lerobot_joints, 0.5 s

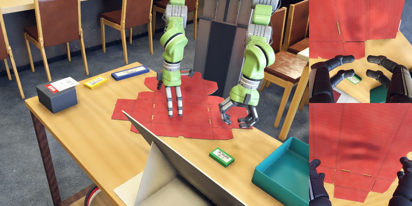R joints -27 5 39 54 138 122 121, 499 12 50, 0 -1 -100, 72 70 0, 126, tips 19 -95 132, 18 95 133, -18 96 133, -18 -96 133. L joints 14 -13 41 76 147 117 62, 496 274 56, 19 -7 -98, -40 91 -14, 26, tips 19 21 131, 18 -21 130, -18 -21 130, -18 21 131. Torso joints 748. Base. Camera 1336 441 672, -72 -42 -56, -53 85 4
{"right_j1.pos": -26.8, "right_j2.pos": 5.2, "right_j3.pos": 39.5, "right_j4.pos": 53.9, "right_j5.pos": 137.6, "right_j6.pos": 121.9, "right_j7.pos": 120.7, "right_grip.pos": 100, "right_thumb_x.pos": 18.6, "right_thumb_y.pos": -95.1, "right_thumb_z.pos": 131.5, "right_index_x.pos": 18.4, "right_index_y.pos": 94.7, "right_index_z.pos": 133.2, "right_middle_x.pos": -18.4, "right_middle_y.pos": 95.7, "right_middle_z.pos": 133.0, "right_ring_x.pos": -18.4, "right_ring_y.pos": -95.6, "right_ring_z.pos": 133.1, "left_j1.pos": 14.4, "left_j2.pos": -12.7, "left_j3.pos": 41.2, "left_j4.pos": 76.4, "left_j5.pos": 147.3, "left_j6.pos": 117.3, "left_j7.pos": 61.6, "left_grip.pos": 21, "left_thumb_x.pos": 18.8, "left_thumb_y.pos": 21.0, "left_thumb_z.pos": 130.7, "left_index_x.pos": 18.4, "left_index_y.pos": -20.9, "left_index_z.pos": 130.2, "left_middle_x.pos": -18.4, "left_middle_y.pos": -20.9, "left_middle_z.pos": 130.4, "left_ring_x.pos": -18.4, "left_ring_y.pos": 21.1, "left_ring_z.pos": 130.6, "t1.pos": 748.2, "forward.pos": 0.0, "left.pos": 0.0, "turn_left.pos": 0.0}

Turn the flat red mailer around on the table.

{"right_j1.pos": -26.8, "right_j2.pos": 5.3, "right_j3.pos": 41.4, "right_j4.pos": 53.7, "right_j5.pos": 136.4, "right_j6.pos": 124.6, "right_j7.pos": 117.7, "right_grip.pos": 100, "right_thumb_x.pos": 18.7, "right_thumb_y.pos": -95.8, "right_thumb_z.pos": 132.2, "right_index_x.pos": 18.4, "right_index_y.pos": 95.5, "right_index_z.pos": 132.6, "right_middle_x.pos": -18.4, "right_middle_y.pos": 96.1, "right_middle_z.pos": 132.8, "right_ring_x.pos": -18.4, "right_ring_y.pos": -95.9, "right_ring_z.pos": 132.9, "left_j1.pos": 14.1, "left_j2.pos": -11.6, "left_j3.pos": 39.9, "left_j4.pos": 76.3, "left_j5.pos": 147.7, "left_j6.pos": 114.9, "left_j7.pos": 66.1, "left_grip.pos": 21, "left_thumb_x.pos": 18.9, "left_thumb_y.pos": 21.0, "left_thumb_z.pos": 130.8, "left_index_x.pos": 18.4, "left_index_y.pos": -21.2, "left_index_z.pos": 130.3, "left_middle_x.pos": -18.4, "left_middle_y.pos": -21.1, "left_middle_z.pos": 130.5, "left_ring_x.pos": -18.4, "left_ring_y.pos": 20.8, "left_ring_z.pos": 130.7, "t1.pos": 748.3, "forward.pos": 0.0, "left.pos": 0.0, "turn_left.pos": 0.0}
